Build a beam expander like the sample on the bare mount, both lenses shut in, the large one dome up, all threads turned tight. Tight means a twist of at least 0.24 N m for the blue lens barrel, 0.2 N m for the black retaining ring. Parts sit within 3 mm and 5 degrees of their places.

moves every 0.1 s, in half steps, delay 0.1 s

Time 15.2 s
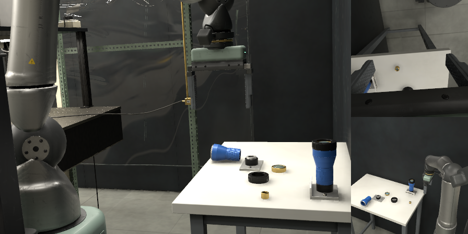C509 R523536495500600500404500529110e440449471

hold
B500498494
B500493479
B500487462
B500482449
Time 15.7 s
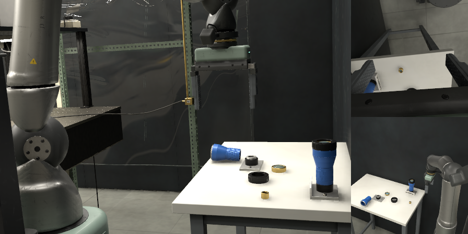C509 R526536490500600500406500533110e442449470

B501480443
B502482447
B502487459
B502493477
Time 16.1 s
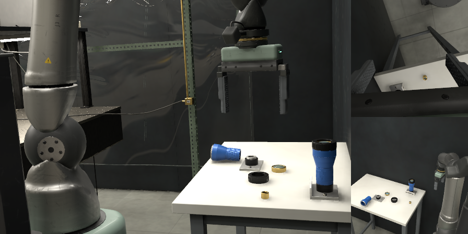C509 R538536471500600500412500548110e451449465

hold
hold
hold
hold
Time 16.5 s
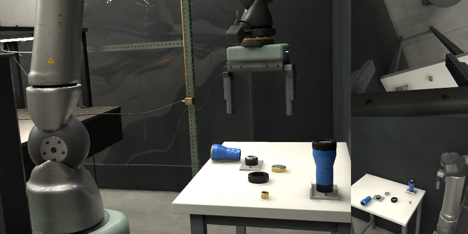C509 R539536469500600500413500550110e454449464

hold
hold
R500496500
R500482500e500482500
R500466500e500464500
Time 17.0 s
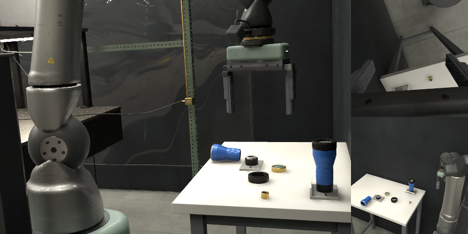C509 R539536469500600500413500550110e453449464

R500460500e502456499
R500466500e502462499
R500478500e501476502
R500492500
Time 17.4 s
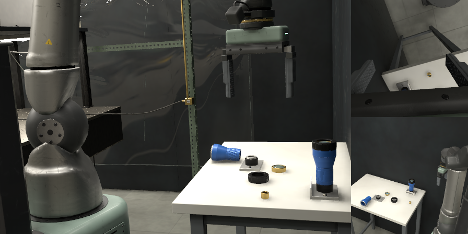C509 R539528469500600500413500550110e454441464

hold
hold
hold
hold
R503518517500500500497
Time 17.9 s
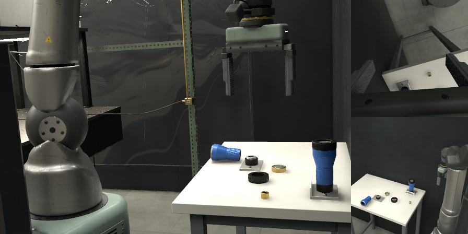C509 R539527469500600500413500550110e454440464

R506538534500500500492
R510556552500502500500
R513568560500502500495
R514576566500502500500
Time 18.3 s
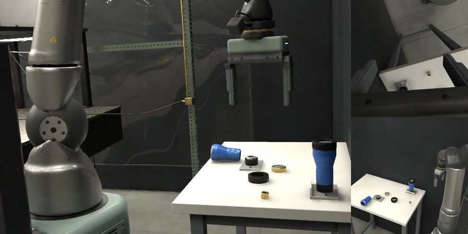C509 R541535475500600500414500550102e458440466

R513576569500502500495
R513576569
R513576569502502499495
R513576569e561524524
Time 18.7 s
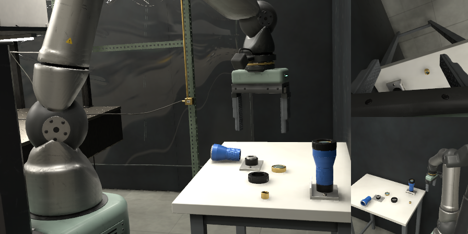C509 R544551490500600500414500552092e470444471

R512574567500502500495
R514574566
R513576569501502497495
R513576569
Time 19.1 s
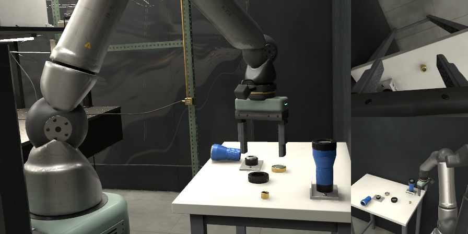C509 R547568505499600500415499553082e484450478

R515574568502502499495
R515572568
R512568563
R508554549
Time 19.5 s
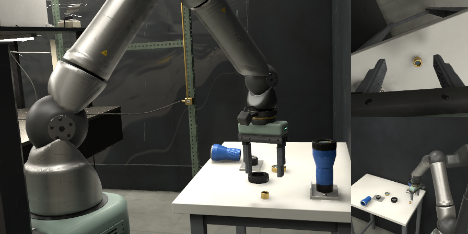C509 R550585520500600500416500554072e496460489

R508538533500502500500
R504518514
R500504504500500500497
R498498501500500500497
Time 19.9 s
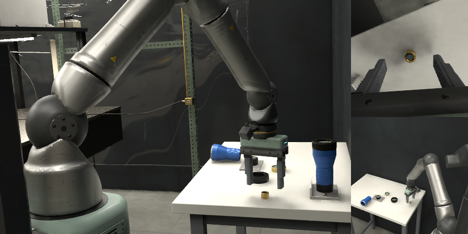C509 R551594528500600500416500555072e501467495

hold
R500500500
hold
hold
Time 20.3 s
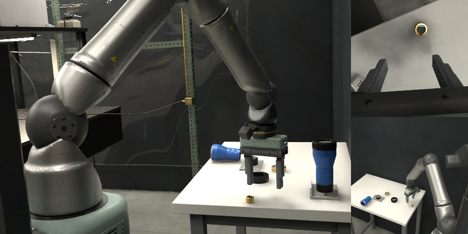C509 R551594528500600500416500555069e501467496

hold
R488498491
R474498483
R461496477
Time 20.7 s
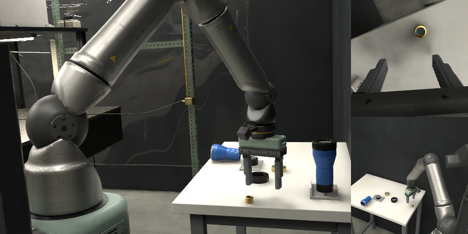C509 R549593527500600500416500555069e500467495

R457496475
R463496478
R475498485
R489500493500500500500
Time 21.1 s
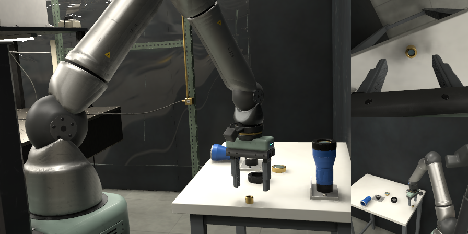C509 R541593522500600500416500555069e496462493

R496500498
hold
hold
R501516502
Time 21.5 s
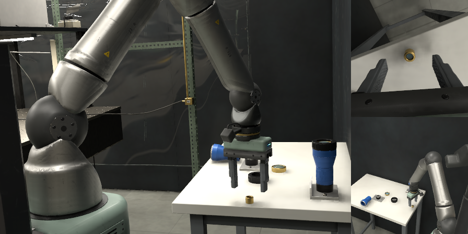C509 R540593522500600500416500555069e495461492

R501530502
R500534500
R500526500
R500516500
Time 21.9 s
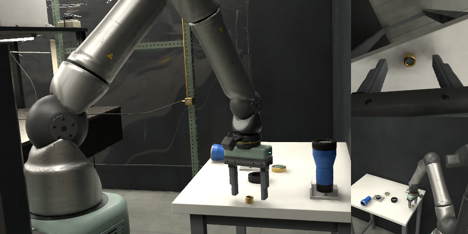C509 R540598522500600500416500555069e498464494

hold
hold
hold
R500500500500500500460
R500500500500500500460
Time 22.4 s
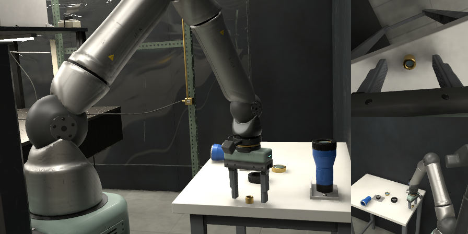C509 R540600522500600500416500555069e499465495

R500500500500500500460
R500500500500500500471
hold
hold
R501488502
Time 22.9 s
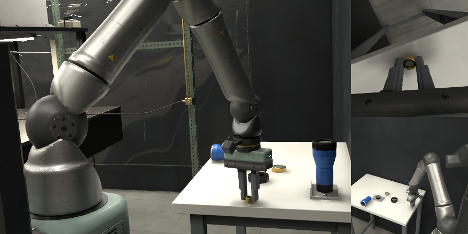C509 R540600522500600500416500555019e499465495

R501466506
R504458530
R511470568500502500500
R517484595
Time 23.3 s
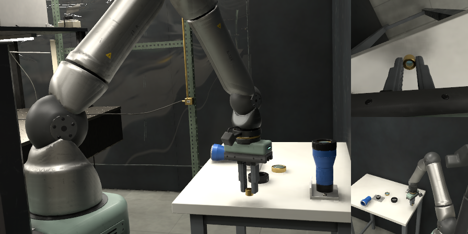C509 R540595523500600500416500555019e496463494

R519490601500502500500
R519490601500504500500
R518490604
R518492604502502499500
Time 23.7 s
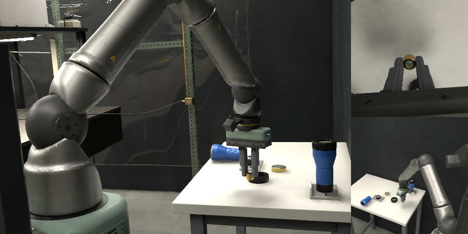C509 R545591546500600500418500557019e496468505

R519490601502502499500
R519490601500502500500
R517490602500502500500
R517492602502504499500
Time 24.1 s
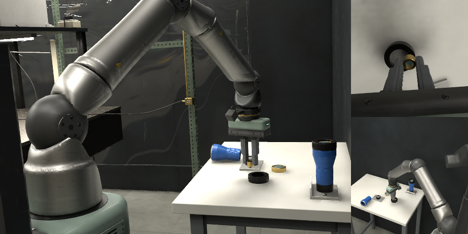C509 R549589569500600499419500558019e497478516

R517490602
R519490601500502500500
R519492598500502500500
R514502578502502499500
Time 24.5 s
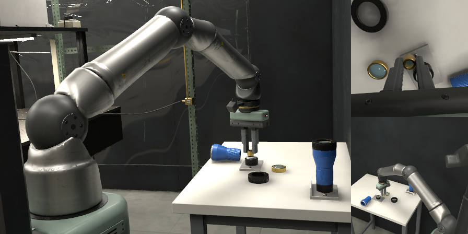C509 R552586591500600499420500560019e499493527

R507516547
R505520520
R503512505
hold
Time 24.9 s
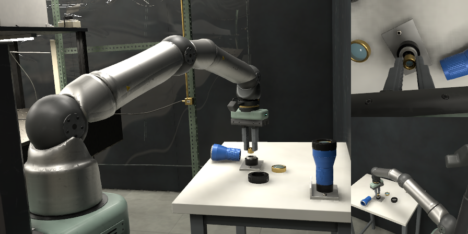C509 R554589603500600500420500561019e500508534

hold
hold
R501506497
R500510496500502500500
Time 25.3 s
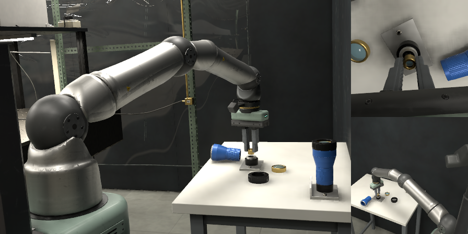C509 R554589603500600500420500561019e500508534

R501510497500510500500
R502508499500518500500
R500506500500522500500
R500504500500524500500
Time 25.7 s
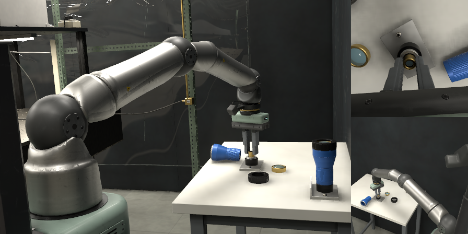C509 R554591602500600500424500565019e500508534

R500506500500524500500
R500508500500522500500
R500506500500522500500
R500504500500520500500
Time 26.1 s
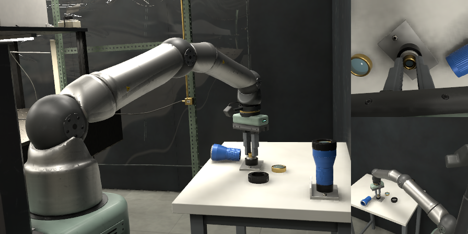C509 R554593602500600500438500578019e499509535

R500504500500512500500
hold
hold
R500504500500500500519
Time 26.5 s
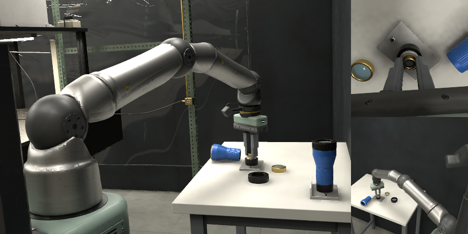C509 R554593602500600500446500584019e499509535

hold
hold
hold
R500496500500498500500
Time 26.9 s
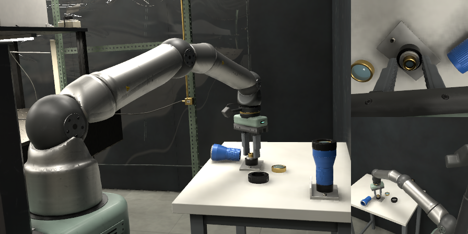C509 R554593602500600500446500584038e499509535

R498478501498488501500
R493460504497472502512
R480466514492446502500
R467484522489424502514
